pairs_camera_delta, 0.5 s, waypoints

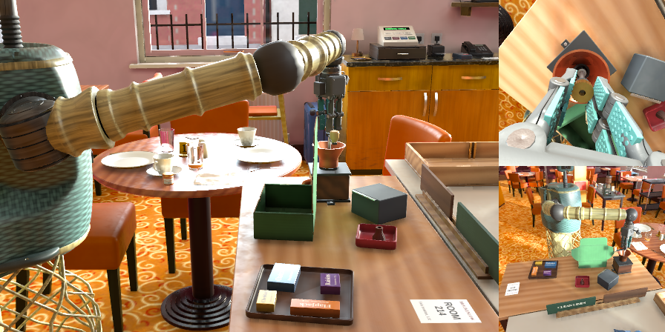R 239 -124 1722, 3 96 29, 50 24 -83, 26. Base. Camera 1408, -2 -96 -29

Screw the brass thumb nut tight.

position x=+0 y=+0 z=+0 rotation rx=+1.6 ry=+55.8 rz=+16.8 grip=-10 | base forward=+0 left=+0 turn_left=+0.0
